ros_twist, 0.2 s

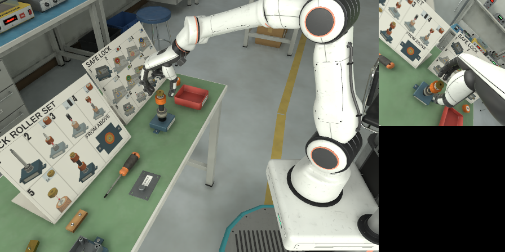R 573 -360 991, 0 0 -100, 96 -28 0, 59, tips 19 25 177, 34 105 178, 9 105 178, -14 57 94, -30 55 85. Camera 463 539 1654, 0 -73 -69, -100 0 0

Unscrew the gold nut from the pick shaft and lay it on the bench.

twist: {linear: {x: -0.001, y: -0.004, z: 0.006}, angular: {x: 0.00, y: 0.00, z: 0.00}}
gripper: {position: 0.044}
thumb: {thumb_x: 0.004, thumb_y: 0.038, thumb_z: -0.005}
index: {index_x: -0.005, index_y: -0.040, index_z: 0.000}
middle: {middle_x: 0.000, middle_y: -0.045, middle_z: 0.000}
ring: {ring_x: 0.000, ring_y: 0.000, ring_z: 0.000}
little: {little_x: 0.000, little_y: 0.000, little_z: 0.000}
